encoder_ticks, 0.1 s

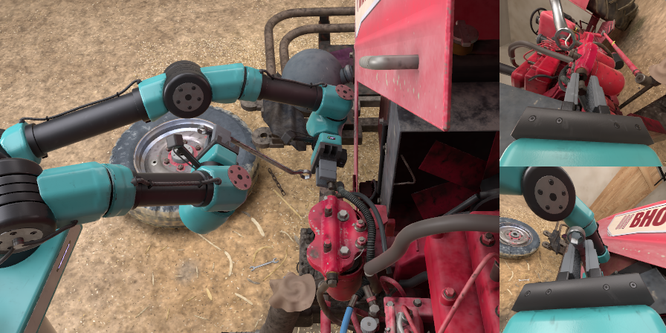R joints -28 49 87 91 59 0, 549 256 1094, -8 100 -2, 64 7 76, 12. L joints 22 68 39 66 99 -9, 764 328 900, 9 -100 0, -26 -2 -97, 16. Camera 836 -598 1972, -18 65 -74, 98 17 -9
1729,2608,3034,3083,2723,2049,12,2298,2824,2492,2796,3173,1944,16

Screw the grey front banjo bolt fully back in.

1729,2608,3034,3083,2724,2047,0,2292,2821,2503,2797,3165,1940,0
